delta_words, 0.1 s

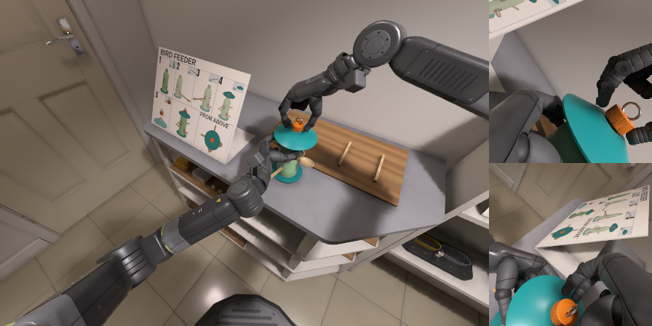R 139 309 408, 1 100 0, -89 1 46, 36, tips 15 21 125, 24 72 125, 6 72 125, -10 41 66, -21 39 59. L 134 380 404, 91 5 41, 42 0 -91, 62, tips 15 -7 125, 24 -84 126, 6 -85 125, -10 -43 56, -22 -42 51. Base. Camera 508, 0 75 66, 100 1 0

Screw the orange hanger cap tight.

R left 1 near 1 ccw 26 open 1t500500500i500500500r500499500l501500500 L right 0 tipaway 0 close 15t501486499i499507499m500506499r500500500l500500500 B500500500
